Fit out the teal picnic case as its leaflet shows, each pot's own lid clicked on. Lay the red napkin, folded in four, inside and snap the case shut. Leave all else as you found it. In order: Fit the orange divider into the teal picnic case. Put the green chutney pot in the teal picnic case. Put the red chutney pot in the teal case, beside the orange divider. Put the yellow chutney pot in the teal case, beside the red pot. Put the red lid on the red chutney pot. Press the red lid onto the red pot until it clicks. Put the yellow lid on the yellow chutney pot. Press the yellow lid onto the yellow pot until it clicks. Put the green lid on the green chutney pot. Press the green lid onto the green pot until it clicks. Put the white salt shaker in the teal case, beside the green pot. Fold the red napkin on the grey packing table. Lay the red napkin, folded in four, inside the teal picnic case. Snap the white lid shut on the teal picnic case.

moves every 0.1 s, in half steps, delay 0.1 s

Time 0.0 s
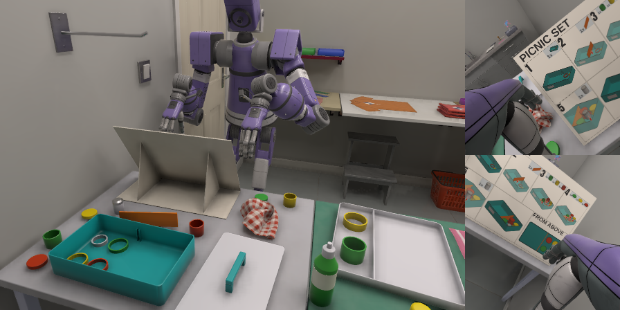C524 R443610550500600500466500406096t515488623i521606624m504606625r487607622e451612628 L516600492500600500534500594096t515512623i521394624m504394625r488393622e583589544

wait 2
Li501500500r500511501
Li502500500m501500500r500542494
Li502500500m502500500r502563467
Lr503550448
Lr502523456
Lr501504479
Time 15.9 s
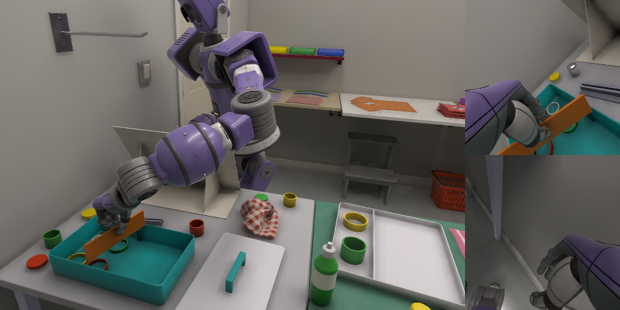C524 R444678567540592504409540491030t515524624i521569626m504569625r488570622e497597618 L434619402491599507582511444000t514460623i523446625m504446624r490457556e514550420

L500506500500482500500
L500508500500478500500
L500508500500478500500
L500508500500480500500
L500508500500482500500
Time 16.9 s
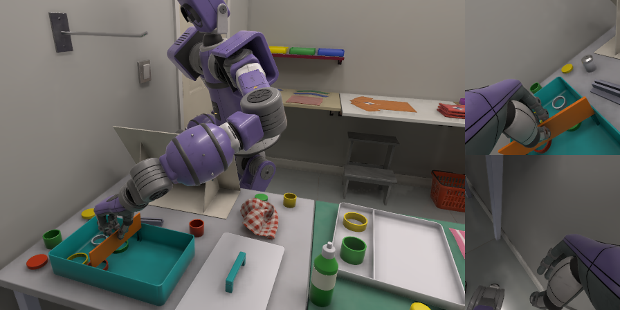C524 R444678567540592504409540492030t515524624i521569626m504569625r488570622e497597618 L434622402490599504593511465000t514460624i524447625m504446624r490457556e520549421

L502500500500494500500t502481492i497510496m501509495
L502500500500488500500t501485494i498508497m501507496
L502500500500488502500t501488496i498507497m501506497
L500500500500490502500t500490497i499506498m500505498
Lt500492497i499505498m500504498
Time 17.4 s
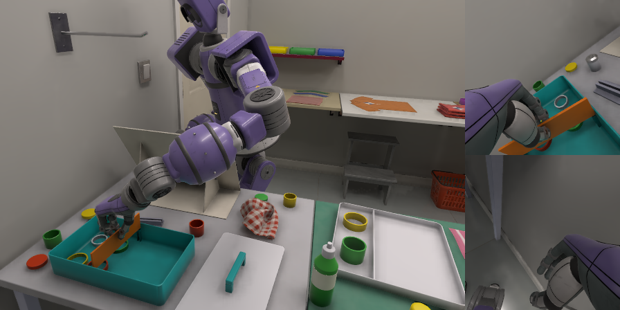C524 R444678567540592504409540491030t515524624i521569626m504569625r488570622e497597618 L434622402489599504595512471000t514461624i523447625m506446625r490457556e522549421

Lt500492497i499504498
Lt500493497m500503498
Lt500494498i499503499
L500500500500498500500i500503499m500503499
L500500502499496496500
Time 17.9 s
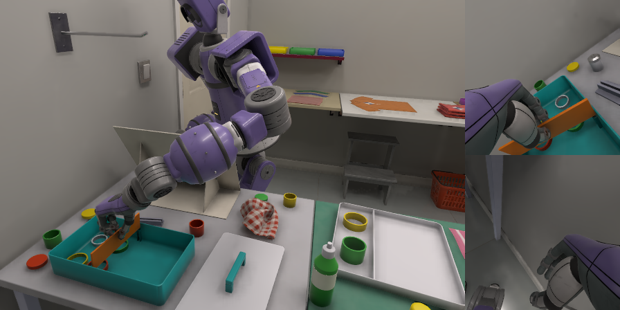C524 R444678567540592504409540491030t515524624i521569626m504569625r488570622e497597618 L434622402489599503596512473000t514461624i523446625m506445624r490457556e522549421

L498500502499494494500
L498498502499494494500t501494499r500500501
L498500502497494495500
L500500500498496498500
hold
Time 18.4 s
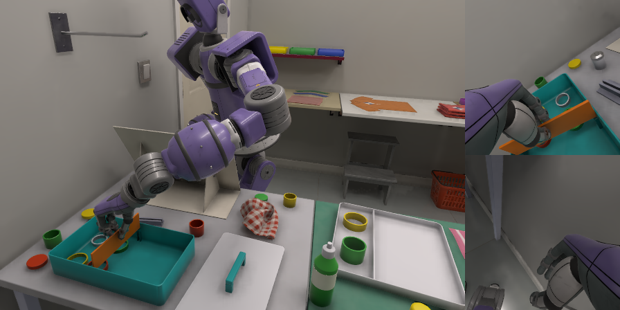C524 R444678567540592504409540492030t515524624i521569626m504569625r488570622e497597618 L434622402493600501597507477001t514461624i523447625m506445625r490457556e522548421

hold
hold
L500498500500496500500
L502498500502494500500
hold
L500500500500498500500
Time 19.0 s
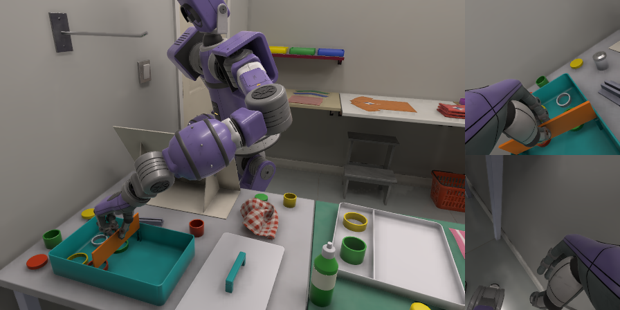C524 R444678567540592504409540491030t515524624i521569626m504569625r488570622e497597618 L434622402493600502598507480001t514461624i523447625m506445625r490457557e523547421

hold
hold
L500500500502500500500
Lt502494498i499502499
L500502500502498500500
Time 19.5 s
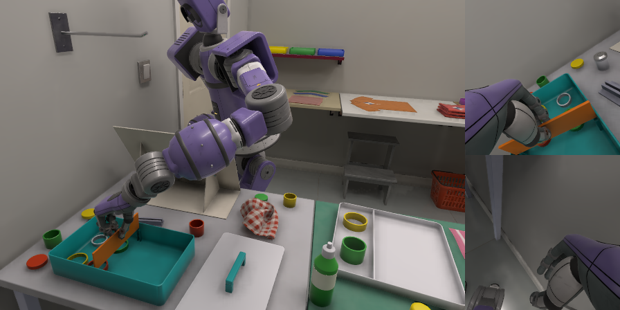C524 R444678567540592504409540491030t515524624i521569626m504569625r488570622e497597618 L434622402493600502598507481001t514461624i523447625m506445625r490457557e523547421

hold
L500504500
L500506500
L500508500
L500508500
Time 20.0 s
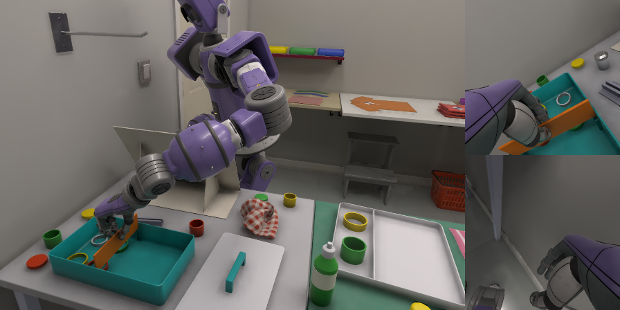C524 R444678567540592504409540491030t515524624i521569626m504569625r488570622e497597618 L434623402493600503598508482000t515461624i523446625m506445625r490457557e522548421

hold
hold
L502498500
L502490500
L500490500
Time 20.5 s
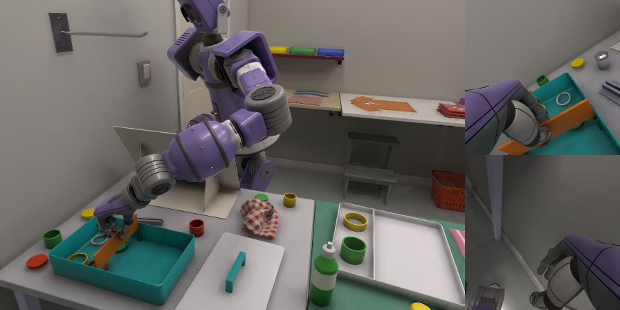C524 R444678567540592504409540492030t515524624i521569626m504569625r488570622e497597618 L434623402493600503598508482001t515461624i523446625m506445625r490457557e522548421

hold
L500498500
hold
L500500500500502500500
L500500500502506500500
L500502500502510500500
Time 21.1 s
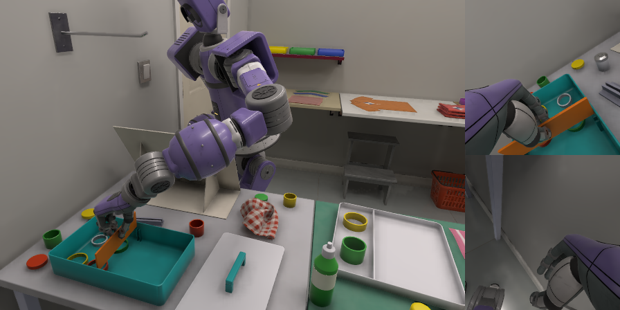C524 R444678567540592504409540491030t515524624i521569626m504569625r488570622e497597618 L434621402493600503598508481001t515461624i523446625m506445625r490457557e523548421

L500502500502510500500e490498498
L500504500502508500500
L500500500500506500500
hold
L500500500500500500500
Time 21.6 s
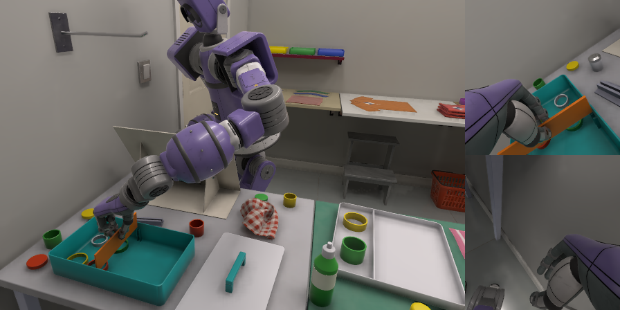C524 R444678567540592504409540492030t515524624i521569626m504569625r488570622e497597618 L434622402493600505596508474001t515461624i523445625m506446625r490457557e521548421

hold
hold
L498500502498504498500
L498498502499508494500
L498498500499508494500
L500500500499506496500
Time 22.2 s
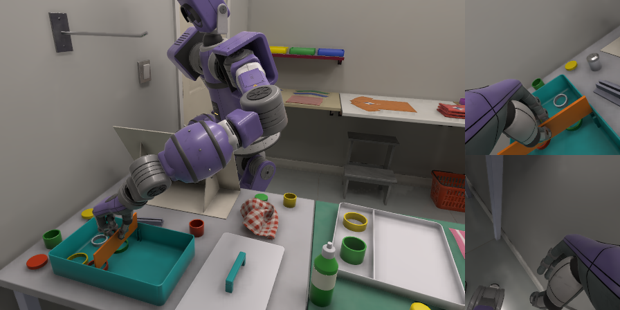C524 R444678567540592504409540492030t515524624i521569626m504569625r488570622e497597618 L433622402495600505595506471001t515461624i523445625m506446625r490457557e519548420

L500500500498504498500
hold
hold
hold
L500502500
L500502500502502500500i500502500m500503498
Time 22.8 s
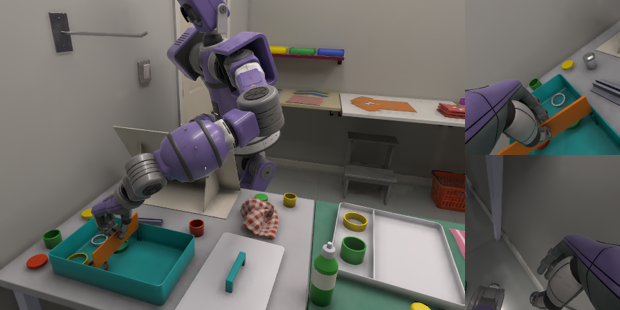C524 R444678567540592504409540491030t515524624i521569626m504569625r488570622e497597618 L434622402497600504595504468001t515461624i523445625m506446625r490457557e518548420

hold
hold
L500504500
L502506500
L500508500
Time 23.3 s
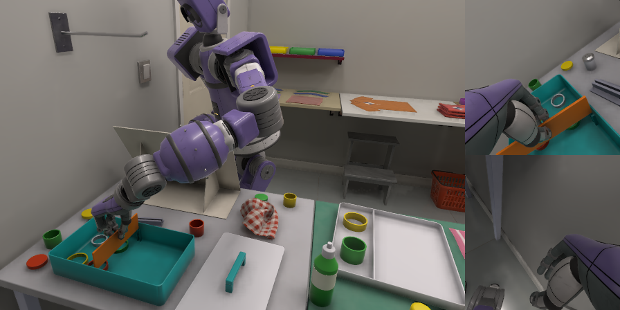C524 R444678567540592504409540491030t515524624i521569626m504569625r488570622e497597618 L433622402497600505594504467001t515461624i523445626m507446624r490457557e518549420

L500510500
hold
hold
hold
L502496500
L502490500
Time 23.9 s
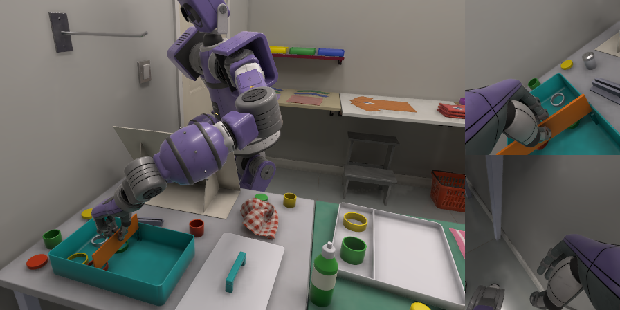C524 R444678567540592504409540491030t515524624i521569626m504569625r488570622e497597618 L433623402497600505594505468000t515461624i523445626m507446624r490457557e517549420

L502490500
hold
L500498500
Li499504498m499502499
hold
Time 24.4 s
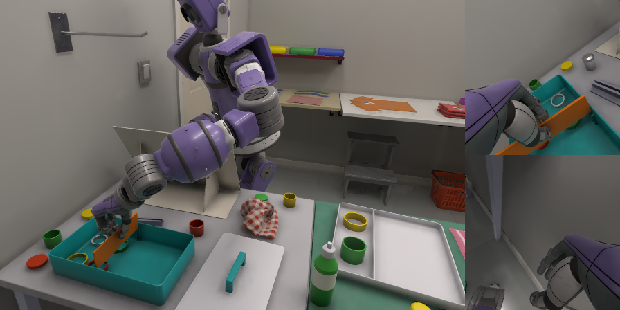C524 R444678567540592504409540492030t515524624i521569626m504569625r488570622e497597618 L434622402497600505594504468001t515461624i524445626m507446624r490457557e518548420

L500500500502502500500
L498502500504504499500
L498502498506506499500
L498502498
L500502500502502498500
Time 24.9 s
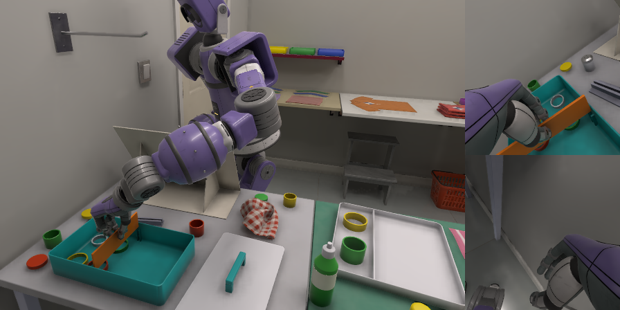C524 R444678567540592504409540492030t515524624i521569626m504569625r488570622e497597618 L433622402497600507594505465000t515461624i523445625m506446624r490457557e516549420

hold
hold
hold
L502500500498500502500
L504500501498498502500
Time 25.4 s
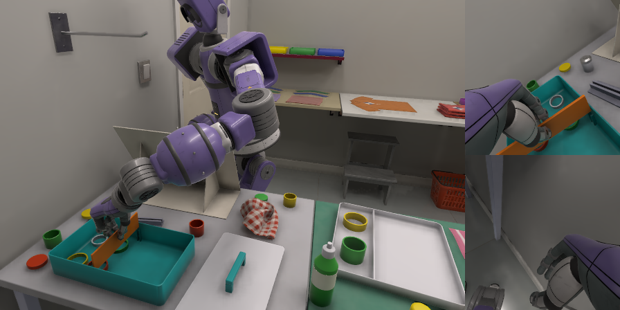C524 R444678567540592504409540492030t515524624i521569626m504569625r488570622e497597618 L433622402498600508593505464000t515461624i523445625m506446624r490457557e516550420

L502502500498498502500
L500502502
L500504502
L502506500
L500508500i500503499m500501500
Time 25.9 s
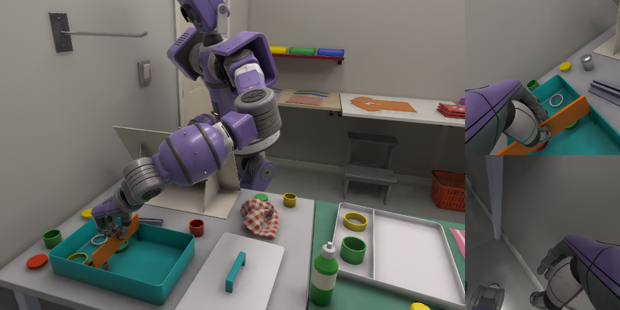C524 R444678567540592504409540492030t515524624i521569626m504569625r488570622e497597618 L434623402497600507594505465000t515461624i523445625m506446624r490457557e517550420

L500508500
hold
L500502500
hold
hold
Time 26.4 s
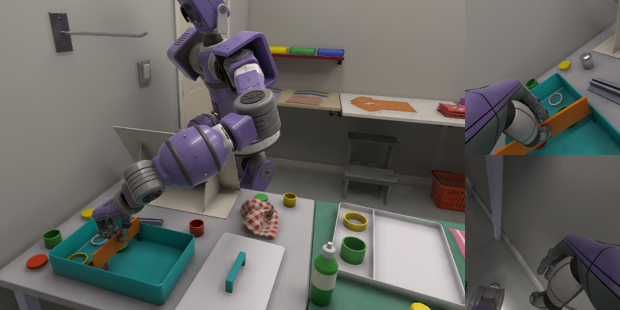C524 R444678567540592504409540491030t515524624i521569626m504569625r488570622e497597618 L434624402497600507594505465001t515461624i524445625m506445624r490457557e516550420

L500498500502500500500
L500494500504498501500
hold
hold
L502502500
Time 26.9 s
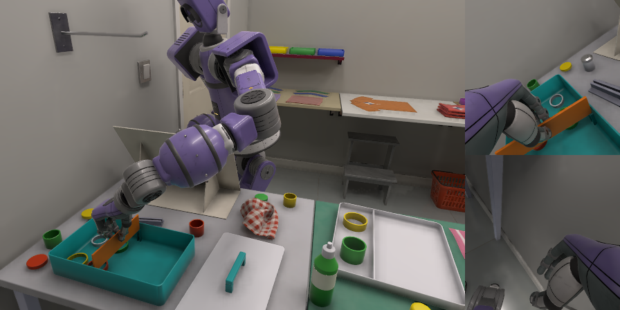C524 R444678567540592504409540491030t515524624i521569626m504569625r488570622e497597618 L434623402496600508594506466001t515461624i524445625m506445625r490457557e516550420

L502506500
L500508500
L500508500
hold
L500502500
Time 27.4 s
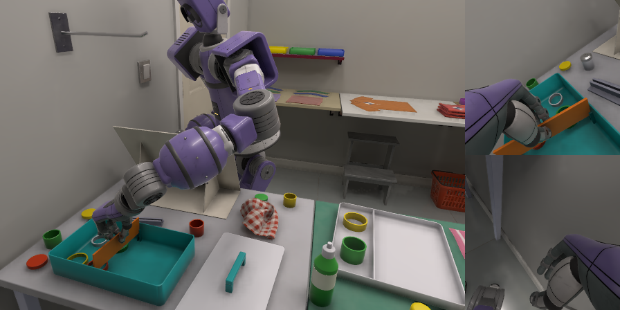C524 R444678567540592504409540492030t515524624i521569626m504569625r488570622e497597618 L434625402496600508594506466001t515461624i524445625m506445624r490457557e516551420

hold
hold
L500500500500500498500
L500500498502498498500
L500502498504498499500
L500502498504498499500
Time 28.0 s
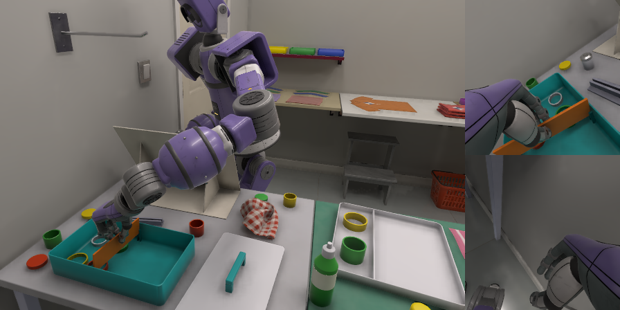C524 R444678567540592504409540491030t515524624i521569626m504569625r488570622e497597618 L434625402497600509594506467001t515461624i524445625m506445624r490457557e516551420

L500502498507500497500
L501502496507500497500
L501502496509498498500
L501504496506498499500
L500502498504500499500
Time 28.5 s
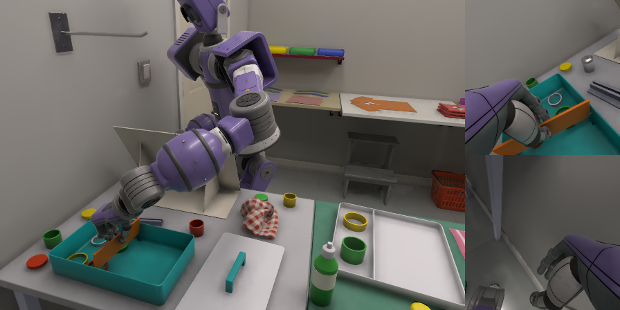C524 R444678567540592504409540491030t515524624i521569626m504569625r488570622e497597618 L434625402499599514595506468001t516461624i524445625m506445625r490457557e514552421

hold
hold
L500500498t499495499i499504499
L500496498
hold
hold
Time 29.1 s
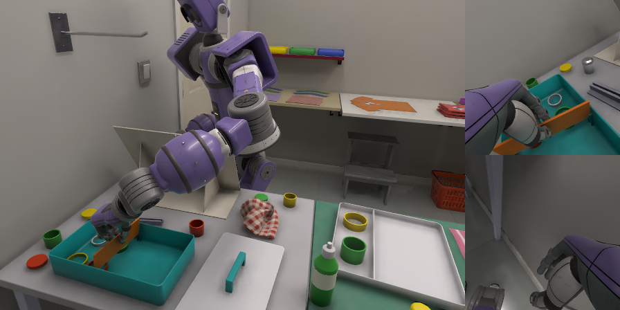C524 R444678567540592504409540491030t515524624i521569626m504569625r488570622e497597618 L434625402499599516595506468001t516460624i524445626m506445625r490457557e513552421

hold
hold
L500496500504500499500
L500494500507500497500
L498496500505500495500
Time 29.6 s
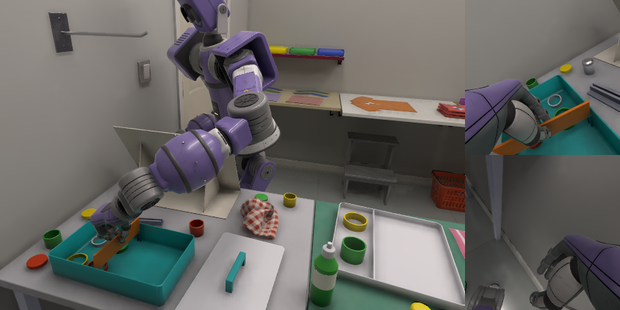C524 R444678567540592504409540491030t515524624i521569626m504569625r488570622e497597618 L434624401500598518595506468001t515461624i524445626m506445625r490457557e513552421

L496498499500498492500
L496500501496498489500
L496498501496498489500
hold
hold
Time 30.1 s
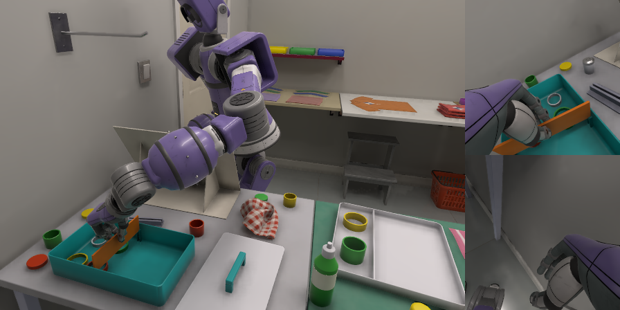C524 R444678567540592504409540491030t515524624i521569626m504569625r488570622e497597618 L433623401507598517595499470001t515461624i524445625m506445625r490457557e510551420

hold
hold
L502500502494500501500
L501500504489500502500
hold
L502500502498498502500
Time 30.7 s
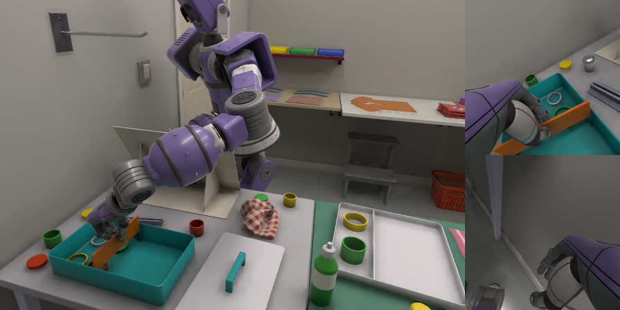C524 R444678567540592504409540491030t515524624i521569626m504569625r488570622e497597618 L434624402507599513595498470001t515461624i524445625m506445625r490457557e512551420

hold
hold
L500500500
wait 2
L500502500
L500506500502500500500
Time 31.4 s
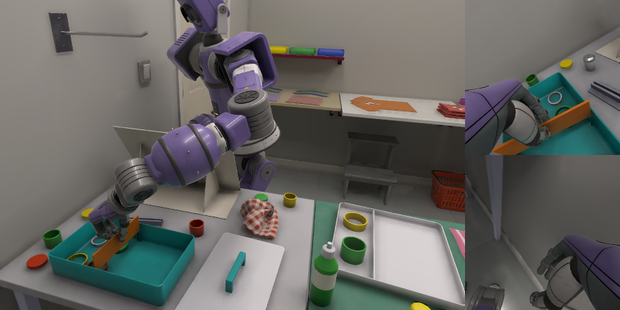C524 R444678567540592504409540491030t515524624i521569626m504569625r488570622e497597618 L434624402506599512596498471001t515461624i524445625m506445625r490457557e513550420

L500508500504500499500
L500508500504500499500
hold
hold
hold
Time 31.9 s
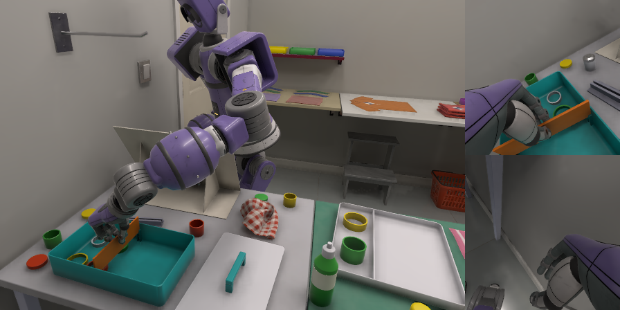C524 R444678567540592504409540492030t515524624i521569626m504569625r488570622e497597618 L434625402506599515596498471001t515461624i524445625m506445625r490457557e511551420

L500514500t501494498
L500528500e486506499
L500534500
L500530500
L500524500
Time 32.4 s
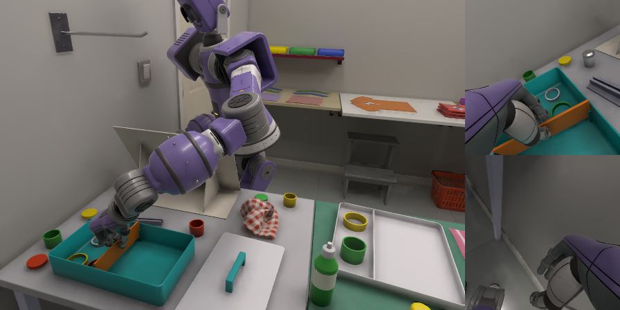C524 R444678567540592504409540492030t515524624i521569626m504569625r488570622e497597618 L434630402506599515596498471001t515460624i524445625m506445625r490457557e509553420

L500516500
hold
L500504500
hold
hold
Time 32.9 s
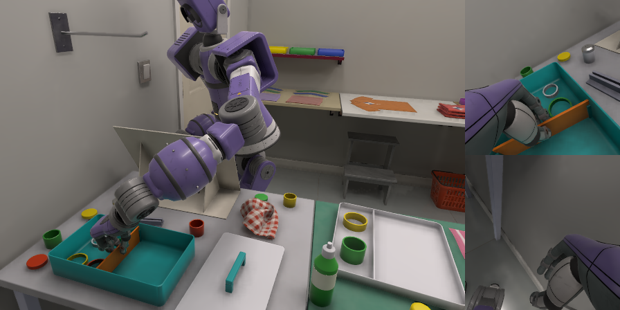C524 R444678567540592504409540491030t515524624i521569626m504569625r488570622e497597618 L434633402506599515596499471000t515460624i524445625m506445625r490457557e508555421

L502500500t501496499i499503499m500502500
Lt500499500i500501500m500501500
L500500500t500501500i500499500m500499500
Lt500501500i500499500
Lt500502500i500498500m500498500
Lt500502500i500497500m500497500
Lt500506500i500494500m500494500r500501501
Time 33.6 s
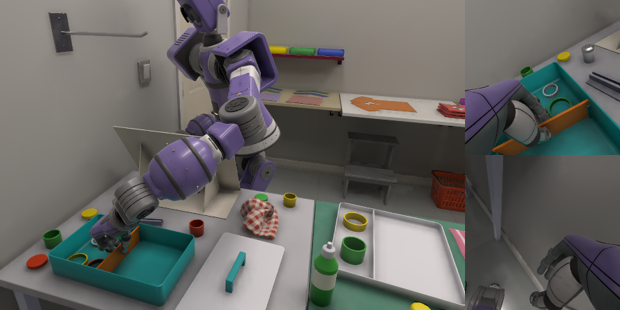C524 R444678567540592504409540491030t515524624i521569626m504569625r488570622e497597618 L434633402506599515596498471004t515462625i524444626m506443625r490457557e508555421

Lm500496500r500502505
Lr500501505
Lm500499500r500501506
L500494500r500501505
L500478500t500501500
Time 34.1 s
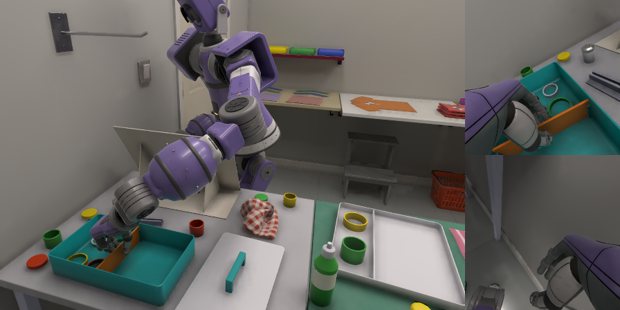C524 R444678567540592504409540491030t515524624i521569626m504569625r488570622e497597618 L434633402506599515596498471015t515468624i524438626m506438625r490459562e508555421

L500458500
L502442500
L500436500
L500446498
L500464500
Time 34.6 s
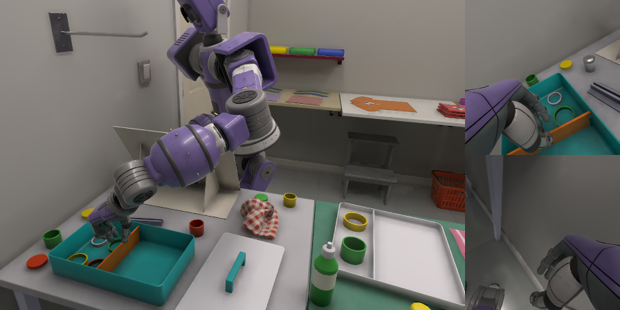C524 R444678567540592504409540491030t515524624i521569626m504569625r488570622e497597618 L434622402506599514596498471016t515469625i524438626m506438625r490460566e512550420

L500482500
hold
hold
hold
Lt500502501i500496501m500501499
Lt500513502i499484503m499510491
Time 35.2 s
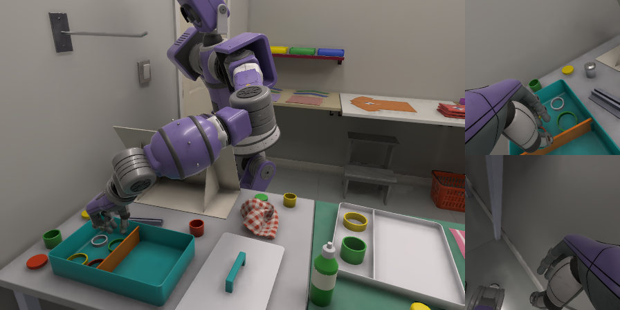C524 R444678567540592504409540491030t515524624i521569626m504569625r488570622e497597618 L434617402506599515596498471016t515469625i524438626m506438625r490460566e513548420

Lt500528502i497470502m499518473
Lt500536498i493465497m500517459
Lt501530496i494474495m501508465
Li495487496
Lm501501493
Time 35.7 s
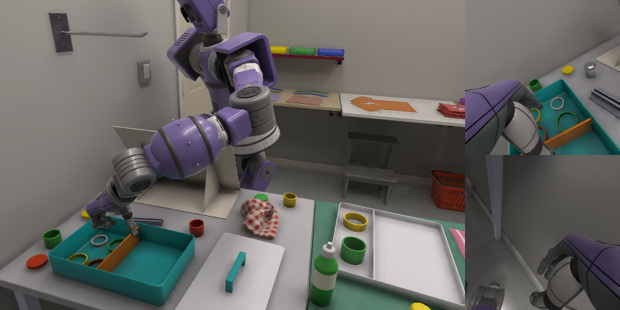C524 R444678567540592504409540491030t515524624i521569626m504569625r488570622e497597618 L434617402506599515596498471060t515504625i518402626m505458584r490460566e513548420

Lm500499495
hold
hold
hold
L487500504500492500500t500496501i500501500
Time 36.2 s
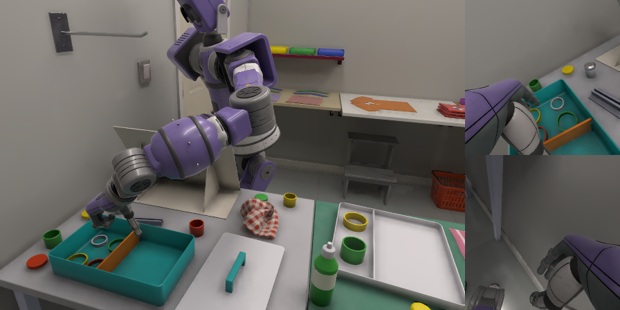C524 R444678567540592504409540491030t515524624i521569626m504569625r488570622e497597618 L434617402506599515596498471071t515512623i516395624m506456574r490460566e513548420

L472500509498484500500t499489501i499506501
L455500514496476499500t499484501i499511501
L444502518494470499500t500486500i500515501
L437502521494466499500t500488500i500514500e476488497
L435502522492462499500t500494500i500511500
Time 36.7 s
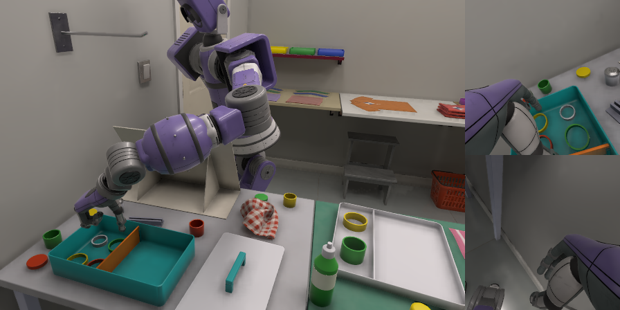C524 R444678567540592504409540492030t515524624i521569626m504569625r488570622e497597618 L424618405505599513599497489047t515495624i515409625m506456574r490460566e511548420

L435500520492462500500t500495500
L435502522494462501500t500494500i500503500
L435502522494464499500t500491500i500506500m500500497r500500498
L433502522494462499500t500501500i500501500m501500500r500500501
L431502521494462501500t500503500i500499500m500500501r500500501
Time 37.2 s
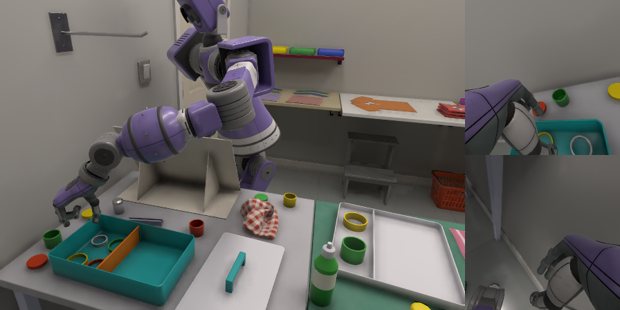C524 R444678567540592504409540492030t515524624i521569626m504569625r488570622e497597618 L407618410502600508597496522031t515484624i515420625m506456573r490460565e501545419

L431502521494462501500
L431500520492460500500
L433502520492462500500
L439514519494464501500
L446524518494468499500
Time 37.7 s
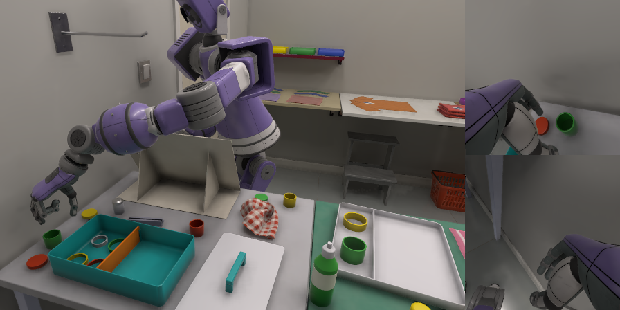C524 R444678567540592504409540492030t515524624i521569626m504569625r488570622e497597618 L389619415500600502585499553036t515488624i515418625m506456575r490460566e484547423

L465532512496480499500e448516527
L483534505498490500500
L496524499
hold
hold
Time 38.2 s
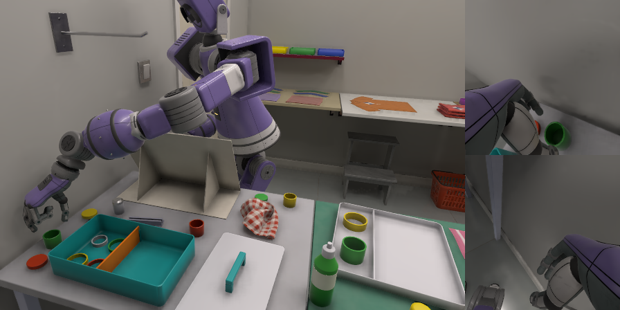C524 R444678567540592504409540491030t515524624i521569626m504569625r488570622e497597618 L383626417501600500577499564036t515488624i515418625m506456575r490460566e472551429

hold
L500514500500502502500
L500528500t500497500i500503500
L500536500t500495500i500505500m500500499
L498534500t500498500i500502500m501500500
L498530500t500495500i500505500m500500499r500500499
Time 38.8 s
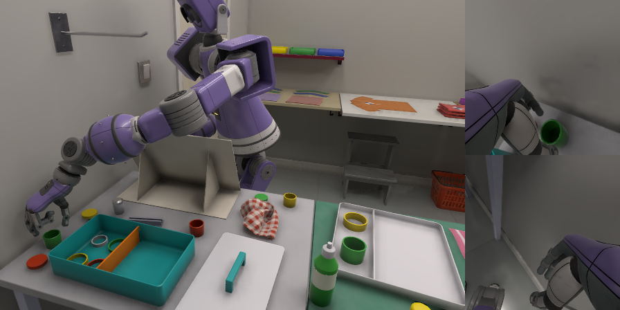C524 R444678567540592504409540492030t515524624i521569626m504569625r488570622e497597618 L383630417500600500577500563033t515486624i515420625m506456574r490460566e472553430

L500524500t500501500i500499500m500500501r500501500
L500514500t500501500m499500500r500501500
Lr500500501
hold
Lt500497500i500503500m501500500
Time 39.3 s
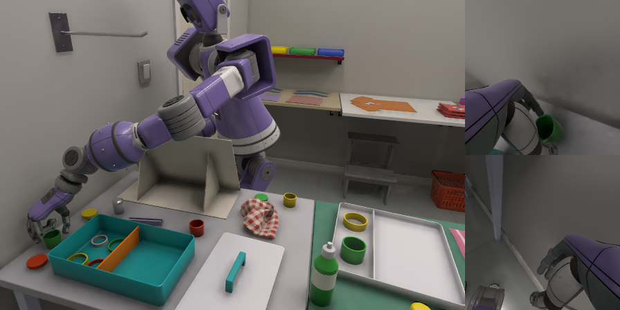C524 R444678567540592504409540491030t515524624i521569626m504569625r488570622e497597618 L382635417500600500577500563032t515486624i515421625m506456574r490460566e471556432

Lt500495500i500505500
Lt500495500
Lt500495500i500505500
Lt500496500i500505500
Lt500501500i500500501
Lt501494499i501506499m500500499r500500499
Lt501487497i502512497m500500497r500500497
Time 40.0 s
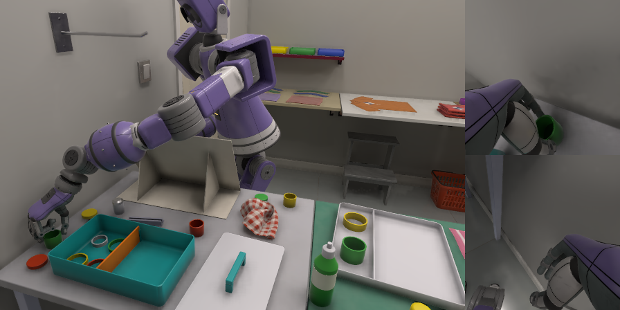C524 R444678567540592504409540491030t515524624i521569626m504569625r488570622e497597618 L383635417500600500577500563025t515481625i515426626m507456574r490460567e471556432

Lt501483496i502517496
Lm500500497r500500497
Lt501483496i501517496m500500497r500500497
Lm500500497r500500497
Lm500500497r500500497
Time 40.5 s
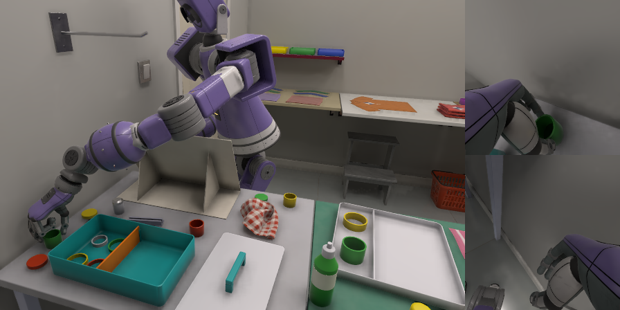C524 R444678567540592504409540491030t515524624i521569626m504569625r488570622e497597618 L383635417500600500577500563022t515479624i515428625m507456570r490460562e471556431

L500496500
L500478500m500500497r500499497
L500456500
L502434498m500500497r500499498e516460483
L513424498e523454478
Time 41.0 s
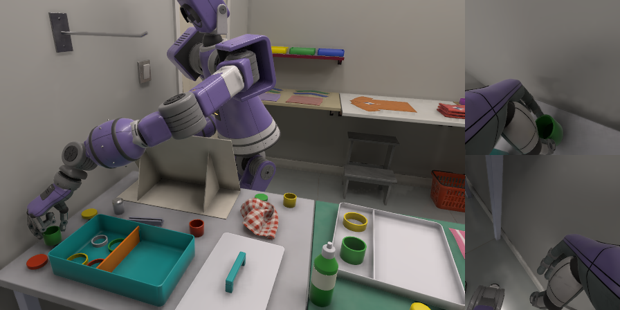C524 R444678567540592504409540491030t515524624i521569626m504569625r488570622e497597618 L383631417500600500577500563022t515479624i514428625m507456566r490459558e472554430

L539430497i503517496m500499498r500499498e549458469
L570452495500502500500e574468463
L593476493
L603494493
L609504492502502498500
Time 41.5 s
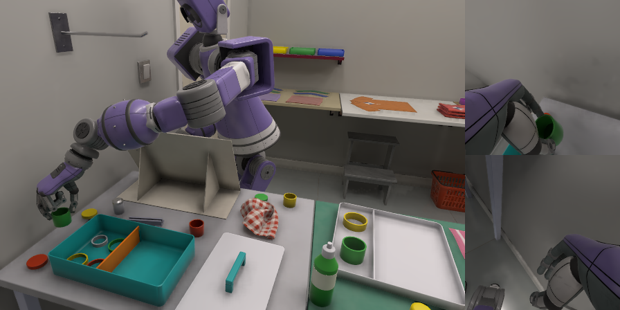C524 R444678567540592504409540491030t515524624i521569626m504569625r488570622e497597618 L398616416499600499578501563022t515478624i515428625m507455563r490458556e492545421

L605504492
L599504492500502500500
L591504495500502500500
L568502497
L547502497500502498500
